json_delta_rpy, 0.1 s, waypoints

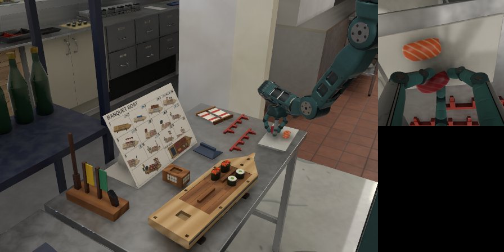R 407 -265 37, 2 -7 -100, 60 80 -4, 27, tips 0 -23 152, 18 11 152, -19 11 152. Base. Camera -26 1218 831, 46 -76 -46, -85 -53 2

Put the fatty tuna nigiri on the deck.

{"arm": {"position": {"x": 35.5, "y": 120.2, "z": 34.7}, "rotation": {"roll": 9.9, "pitch": 3.3, "yaw": 26.4}, "grip": 0.08, "thumb": {"thumb_x": 0.0, "thumb_y": 3.7, "thumb_z": -1.1}, "index": {"index_x": -4.6, "index_y": -3.2, "index_z": -1.8}, "middle": {"middle_x": 4.8, "middle_y": -2.9, "middle_z": -1.9}}, "base": {"forward": 0.0, "left": 0.0, "turn_left": 0.1}}
